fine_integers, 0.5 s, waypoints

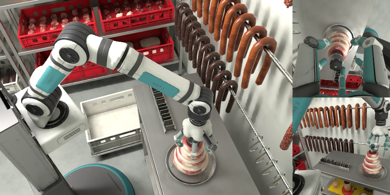R 428 -453 240, 0 0 -100, -36 93 0, 89, tips 0 -53 147, 50 -17 146, 31 42 147, -26 45 147, -50 -16 147. Base. Camera -5 -801 1163, 36 53 -77, 79 -61 -6
42752,-45262,23976,5806,-30869,2,8921,0,-5290,14656,4989,-1661,14633,3074,4247,14656,-2629,4542,14661,-5001,-1627,14660,0,0,0

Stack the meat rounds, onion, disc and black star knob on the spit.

43702,-44216,23907,5812,-30827,-2,8186,0,-4581,14657,4338,-1407,14633,2672,3695,14656,-2912,4026,14666,-4346,-1375,14660,2,-2,0
